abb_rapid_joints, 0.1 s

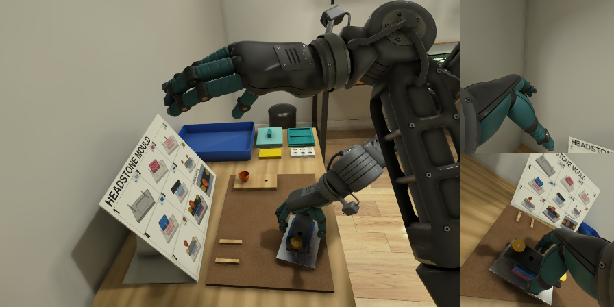R joints 6 29 -46 115 -10 -81 67, 426 -135 877, 0 0 -100, 96 -27 0, 73, tips 15 2 124, 24 91 126, 6 91 125, -10 40 66. L joints 37 5 -48 121 -41 -95 81, 559 30 1296, 81 -15 -57, -52 -64 -57, 96, tips 15 12 123, 21 -106 124, 4 -106 125, -13 -107 122. Torso joints 559. Camera 465 371 1435, 18 -83 -53, -98 -14 -13
T_ROB_R: MoveAbsJ [5.6,29.3,-45.9,114.8,-9.9,-81.1,67.4], vmax, fine, tool0;
T_ROB_R: g_MoveTo 73.3;
T_ROB_R: Set_thumb [14.6,2.5,124.4];
T_ROB_R: Set_index [24.1,90.8,125.8];
T_ROB_R: Set_middle [6.2,90.7,125.1];
T_ROB_R: Set_ring [-10.1,40.4,65.7];
T_ROB_L: MoveAbsJ [36.9,4.6,-47.7,120.6,-41.1,-94.5,81.3], vmax, fine, tool0;
T_ROB_L: g_MoveTo 96.0;
T_ROB_L: Set_thumb [15.0,12.0,123.1];
T_ROB_L: Set_index [21.1,-105.7,124.2];
T_ROB_L: Set_middle [4.0,-106.2,125.3];
T_ROB_L: Set_ring [-12.6,-106.9,121.5];
Set_torso [559.3];

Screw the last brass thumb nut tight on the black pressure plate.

T_ROB_R: MoveAbsJ [5.5,29.3,-45.9,114.1,-10.1,-80.4,67.6], vmax, fine, tool0;
T_ROB_R: Set_thumb [14.7,2.5,124.4];
T_ROB_R: Set_index [24.0,90.9,125.8];
T_ROB_R: Set_middle [6.2,90.9,125.1];
T_ROB_R: Set_ring [-10.1,40.4,65.8];
